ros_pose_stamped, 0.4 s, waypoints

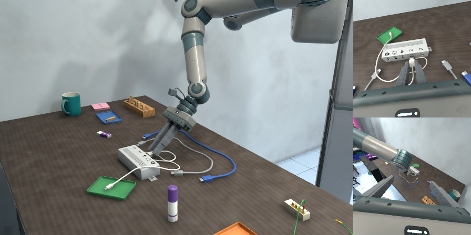R 560 -37 1317, -5 85 -53, 100 3 -5, 128. L 538 494 831, 45 56 -69, 78 -63 0, 19. Camera 129 1504 1369, 29 -89 -36, -95 -31 0
right_pose: {position: {x: 0.5604, y: -0.0371, z: 1.3172}, orientation: {x: -0.618, y: -0.618, z: -0.323, w: 0.364}}
right_gripper: {position: 0.1280}
left_pose: {position: {x: 0.5380, y: 0.4940, z: 0.8308}, orientation: {x: -0.831, y: -0.395, z: -0.354, w: 0.169}}
left_gripper: {position: 0.0186}

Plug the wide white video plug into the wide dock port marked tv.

right_pose: {position: {x: 0.5607, y: -0.0368, z: 1.3172}, orientation: {x: -0.618, y: -0.618, z: -0.323, w: 0.363}}
left_pose: {position: {x: 0.5448, y: 0.4989, z: 0.8296}, orientation: {x: -0.832, y: -0.396, z: -0.350, w: 0.168}}
left_gripper: {position: 0.0000}
